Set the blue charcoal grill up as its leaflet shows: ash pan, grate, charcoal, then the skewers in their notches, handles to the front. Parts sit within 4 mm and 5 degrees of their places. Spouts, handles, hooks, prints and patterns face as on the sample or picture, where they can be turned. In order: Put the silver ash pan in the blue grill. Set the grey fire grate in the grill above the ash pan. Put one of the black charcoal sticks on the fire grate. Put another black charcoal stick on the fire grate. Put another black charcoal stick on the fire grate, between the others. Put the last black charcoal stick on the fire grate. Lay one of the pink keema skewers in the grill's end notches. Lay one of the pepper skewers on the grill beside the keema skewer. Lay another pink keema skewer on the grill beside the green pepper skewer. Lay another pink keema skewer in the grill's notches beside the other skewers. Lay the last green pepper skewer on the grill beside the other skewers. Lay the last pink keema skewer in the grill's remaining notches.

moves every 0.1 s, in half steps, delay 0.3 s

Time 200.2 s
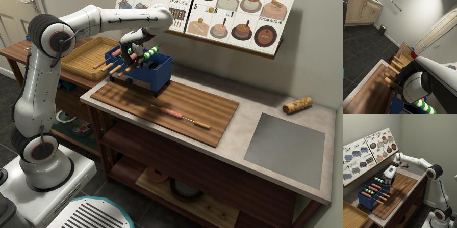C541 R459647506497599511413492549010t521548677i533579678m509580678r486561579l469559572e420574414

R497540499496496501500
R497534499498496501500
R499524496
R501518497
R499510498
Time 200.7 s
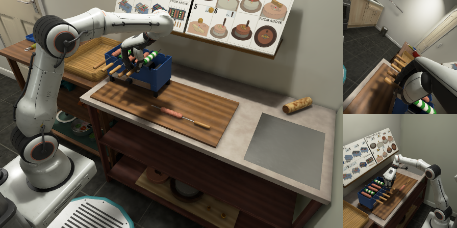C541 R459654506496600509412492547010t521548677i533579678m509580678r486561579l469559572e422575416

hold
hold
hold
hold
hold
Rt501517495i499493497m499490495
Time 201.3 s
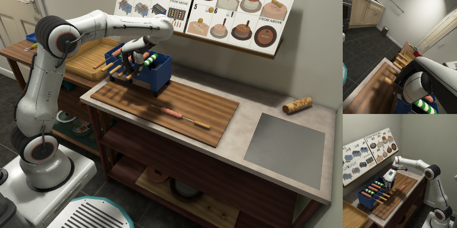C541 R459658506496600508412492547010t521548677i533579678m509580678r486561579l469559572e422576417

Rt501500500i500499500m500499500
Rt500499500i500501500m500501500
Rt500499500i500502500m500502500
Rt500499500i500502500m500502500
Rt500498500i500503500m500502500
Rt500495499i500507500m500507499r500498505l501498504
Rt500498499l500498504
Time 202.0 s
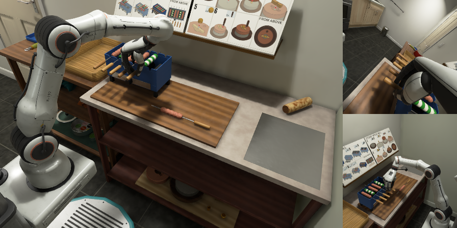C541 R459658506496600509412492547015t522545677i534582678m509582678r486561579l469559572e422576417

Rt500501500r500496506l501498508
Rt500502500r500498507
R499496498r500499506l500500504
R499490498r500501505l500500502
R499480498r500500503l500500502
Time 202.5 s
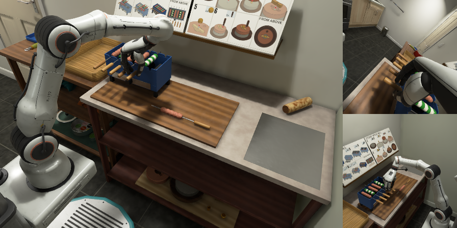C541 R459658506496600509412492547025t522543677i534589678m509589678r486557586l469556579e422576417

R499472496r500500503
R500464496502502499500l501499502
R502460495506508498500
R505462491513514495500
R506474487520520492500
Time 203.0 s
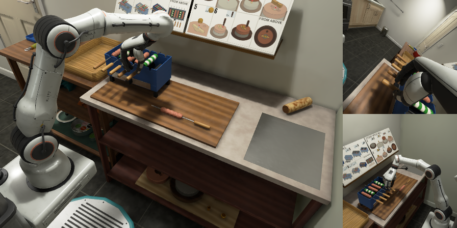C541 R459653506496600509412492547024t522543677i534589678m509589678r486557593l469556583e422575417

R511488485522524491500
R516496481524528490500
R523502478524528490500
R530508473523530493500
R540516471519532494500
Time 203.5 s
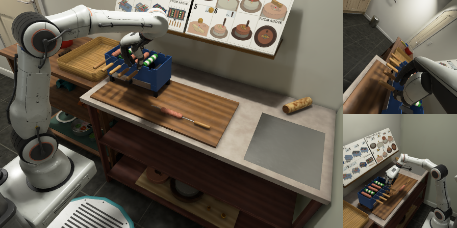C541 R462647504505597523421490560024t522543677i534589678m509589678r486557594l470555584e414570407

R551522466516534498500
R559526463511534500500
R568532460508536503500
R574536459506538504500
R577540456504538505500
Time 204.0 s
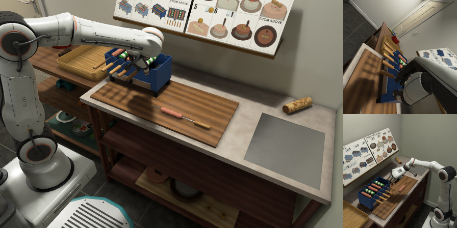C541 R473650497518591537441480578024t522543677i534589678m509589678r486557594l470555584e404566395

R579540455504536505500
R581540454504536505500
R583542454502536506500
R581544454501538508500
R579542455497536510500
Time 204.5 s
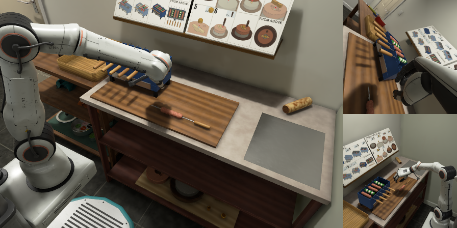C541 R494661486525591534472473592024t522543677i534589678m509589678r486557594l470555584e407566394

R578540458494534513500
R571534463491532515500
R567532464490532517500
R565528467490530517500
R565528467488530518500
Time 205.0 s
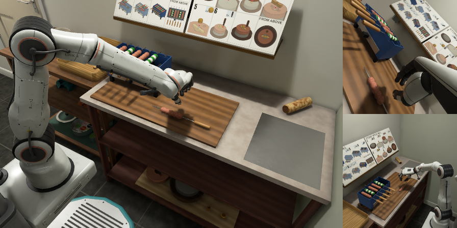C541 R516672473523594524507474596024t522543677i534589678m509589678r486557594l470555584e417569395

R557524470488528518500
R553522472490528517500
R542518476493522514500
R530512484495516509500
R518506491497510503500
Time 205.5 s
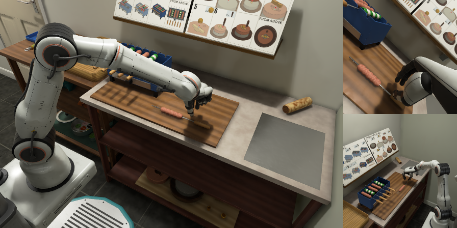C541 R532680463509599510537487592024t522543677i534589678m509589678r486557594l470555584e429574398

R505502496498504501500
R499498498
hold
R498498501
hold
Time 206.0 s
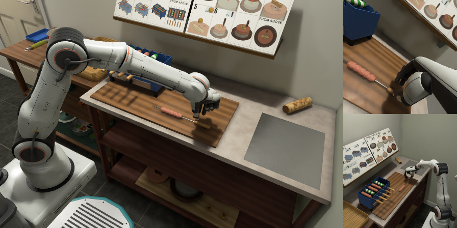C541 R537683460502600506547493588024t522543677i534589678m509589678r486557594l470555584e435577399

hold
R496518500
R494540500
R494550500
R496544500
R496534500502500499500
R496524500
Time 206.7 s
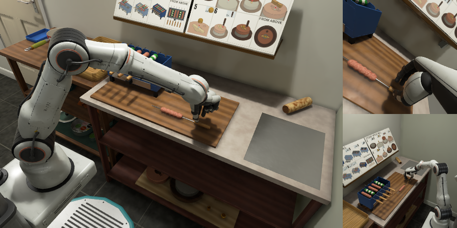C541 R537688460503600506547493588024t522543677i534589678m509589678r486557594l470555584e436578399

R497510499
hold
hold
Rt500504500i500494500m500496500
hold
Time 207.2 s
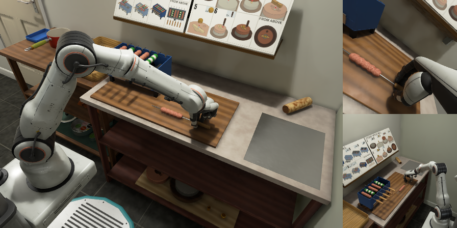C541 R537696460503600507547493588024t522544676i534589678m509589678r486557594l470555584e439580400

Rt500505500i500494500m500496500
Rt500504500i500494500m500496500
Rt500502500i500499500m500496500
Rt500500499m500495500
Rm500499500
Rt501514497i498491498m500496498r500500498l500500499
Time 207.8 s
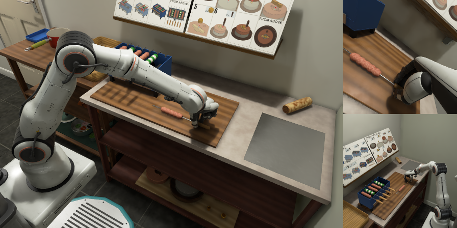C541 R537696460503600507547493588015t522547677i534582679m509584678r486557594l470555584e439580400

Rt502527492i497485495m499491495r500500496l501500496
Rt504536487i497482493m499486493r500500496
R500488500501500502500t504534487r500500496l501501496
R500466500502500506500i496482493m499485493r500500496l501501496
R499442498504500509500r500500496
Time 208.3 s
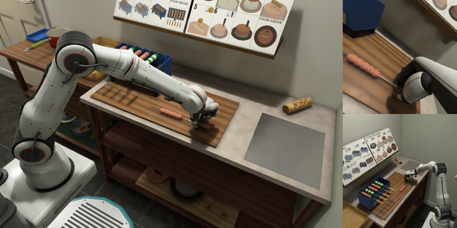C541 R537696460503600507547493588011t521548677i534580678m509581678r486557592l470556583e439580400

R498428494505502513500r500501496l500501497
R493416492503510514500r500501496l500501497
R482404488500518515500
R470396489496526517500r499501497l500501497
R463398493495532515500
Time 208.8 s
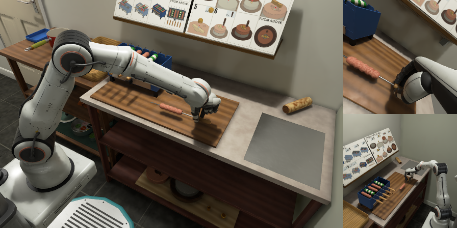C541 R536686460497600509548493588010t521549677i534580678m509581677r486557586l470557577e438578399

R455410501496534512500r499502498l500501498
R450420509498536512500
R445430518497536510500
R443440523499536507500m499486493r500502499
R440450528500536506500
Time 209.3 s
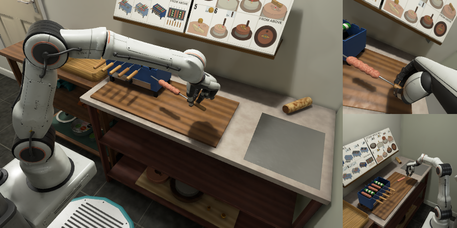C541 R528661458487599510568502573010t521549677i533580678m509581677r486558581l469559573e422571395

R438458534500536504500
R438468538499536503500
R435474541500538500500
R435480541499538498500
R434484546499536498500
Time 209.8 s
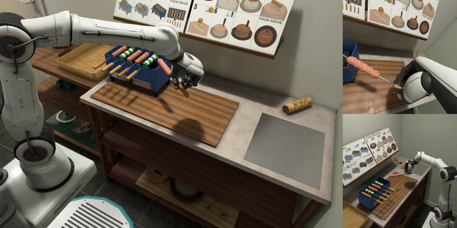C541 R513646465485598514589507545010t521549677i533580678m509581677r486561580l469559572e403566392

R435490548499536498500
R434496550497536497500
R432502551497536497500
R435506552496536495500
R437510553494536496500
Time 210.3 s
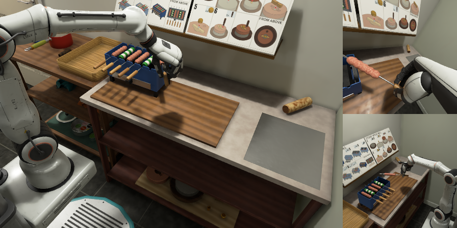C541 R496642477493598517599505511010t521549677i533580678m509581677r486561580l469559572e393565388

R437514553493536494500
R441518552491534495500
R444518548492530497500
R456518540493524499500
R466514527494518500500
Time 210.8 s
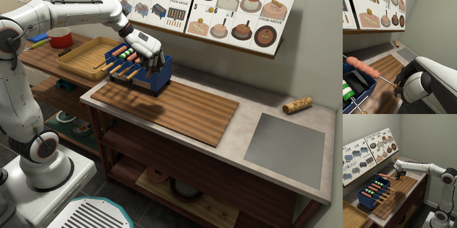C541 R480643491505599513597498476010t521549677i533580678m509581677r486561580l469559572e396565395

R482508514496510501500
R493504505499504503500
hold
hold
hold
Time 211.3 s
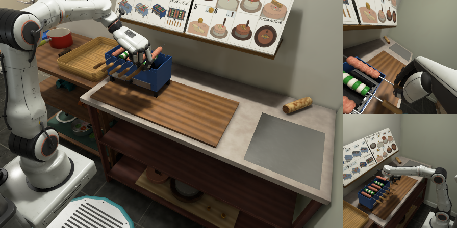C541 R470647500510599505590493457010t521549677i533580678m509581677r486561580l469559572e399568410

hold
hold
R500498496502500499500
hold
hold
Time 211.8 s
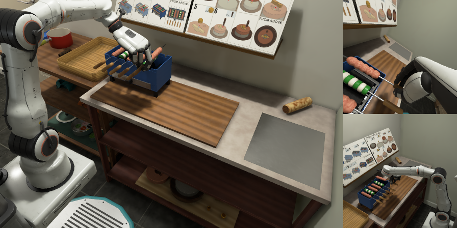C541 R470647500509599504590493457010t521549677i533580678m509581677r486561580l469559572e400568410

hold
R503504497500506500500
R507512495501510502500
R507524497497510503500t505534487m499487494
R506532500494508502500
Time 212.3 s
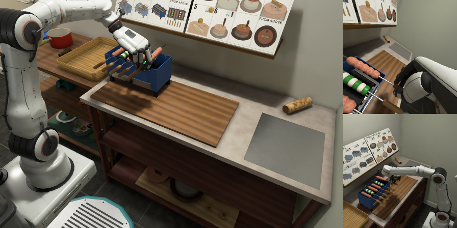C541 R470647500510599505590493456010t521549677i533580678m509581677r486561580l469559572e400568410

R504536500494504502500
R502528499
R499520496
R499516496500500500500
hold
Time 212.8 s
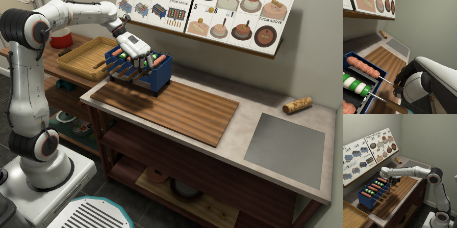C541 R471655500507600500587494451010t521549677i533580678m509581677r486561580l469559572e402570416

hold
hold
hold
R501502497t504526491i497486495m499490496
Rt501509498i499495499m500496499
R499496498t500499500i500501500m500501500
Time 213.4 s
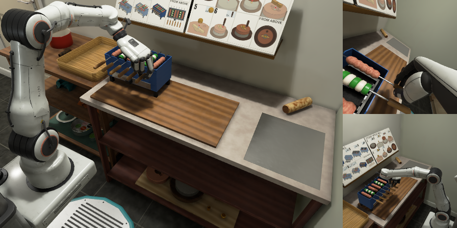C541 R471658500507600500587494451010t521549677i533580678m509581677r486561580l469559572e402571417

R499486498t500499500i500501500
R499474498t500499499i500502499m500502499
R500464496t500499500i500502500m500502500
R500454496505496496500t500496500i500507500m500506500r500499502l500499502
R500448496510492492500i500507500r500498506l501496504
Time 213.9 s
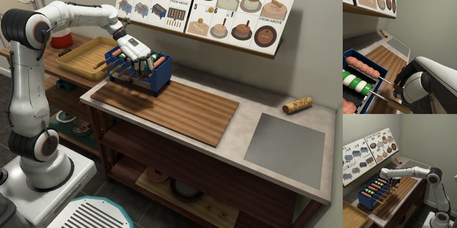C541 R471657500507600500587494451015t521546677i533582679m509583677r486561580l469559572e402571417

R500452494514488488500t501499500r500499505l501498507
R501462491522484485500r500498509l501499505
R503468490525480481500l500500503
R503470490525478481500m500500501r500499506l500500502
R504472494521478483500i500499500l500500502
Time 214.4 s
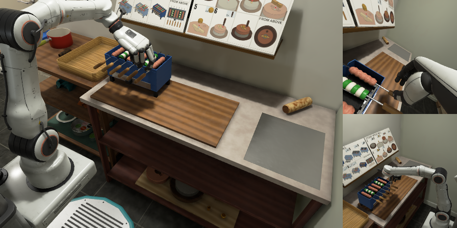C541 R472645500514599509590491456025t521543677i533590678m509589677r486559586l470556578e400568409

R509472496517476482500l501500502
R512472497509470485500l501500502
R514476497503466490500r500500501l501500503
R513480495500466494500
R510486492497466497500
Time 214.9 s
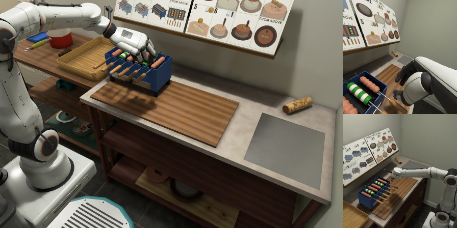C541 R474638500525592531595483475024t521543677i533589678m509589678r486557593l470556582e393565389

R507492491496464500500
R506494489496464501500
R503494486494464502500
R500492485493466505500
R500494485494468507500
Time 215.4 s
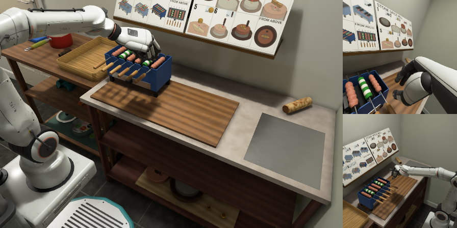C541 R476634499516592536598480508024t521543677i533589678m509589678r486557594l470556584e388565378

R501494487497470508500
R499496487497472508500
R497496488496472506500
R497496488498474505500
R498496490499476507500
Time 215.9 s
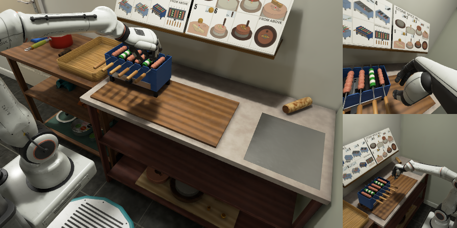C541 R475633496500594535591486538024t521543677i533589678m509589678r486557594l470556584e384566375

R497498493499480507500
R498498494500486504500
R498498494499492503500
hold
R500500500500500500500
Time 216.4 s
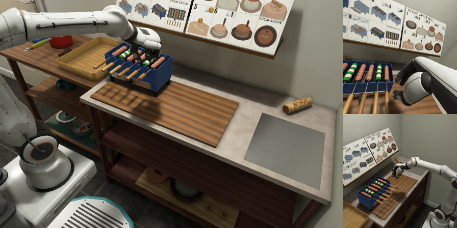C541 R474632493488594531581491557024t521543677i533589678m509589678r486557594l470556584e383566378

hold
hold
hold
hold
hold
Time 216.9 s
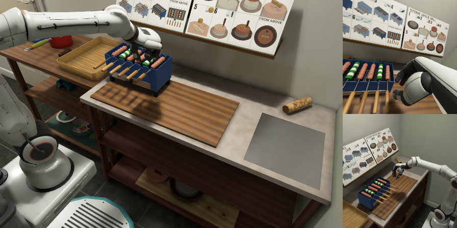C541 R473632493487594531580491559024t521543677i533589678m509589678r486557594l470556584e384565379

hold
hold
hold
hold
hold
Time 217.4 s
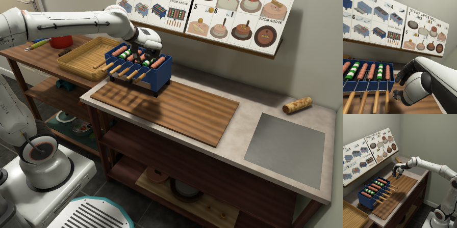C541 R473632493487594531580492559024t521543677i533589678m509589678r486557594l470556584e384565379

done
